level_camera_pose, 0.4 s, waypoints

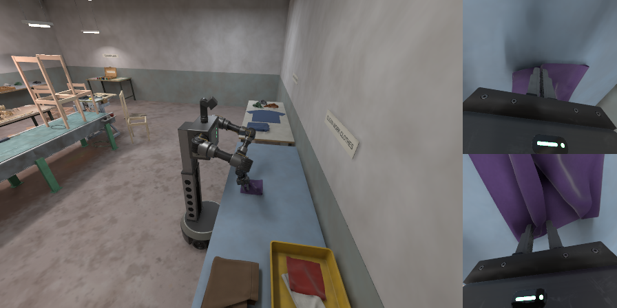R 157 1151 1347, 32 94 -5, 93 -33 -15, 26. L 171 1151 1512, 40 91 -7, 90 -41 -14, 4. Base. Camera 1180, 1 50 86, 100 -2 0
R539788587532594495593467485026 L543788628540591493590459486004 B500500500

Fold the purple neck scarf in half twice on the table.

R537788587522598497596478484061 L543788628541591493590459486001 B501500500
